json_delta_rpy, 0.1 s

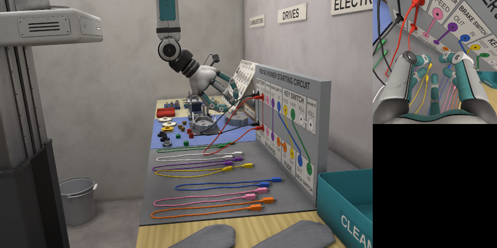R 564 84 213, 71 -2 -70, -25 -94 -23, 38, tips 0 -27 147, 26 -8 146, 16 22 146, -16 22 147, -26 -9 146. Base. Camera 375 -941 416, 5 97 -25, 100 -6 -6

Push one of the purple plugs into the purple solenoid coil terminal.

{"arm": {"position": {"x": -1.5, "y": -4.5, "z": -18.8}, "rotation": {"roll": 0.0, "pitch": 1.1, "yaw": 0.3}}}
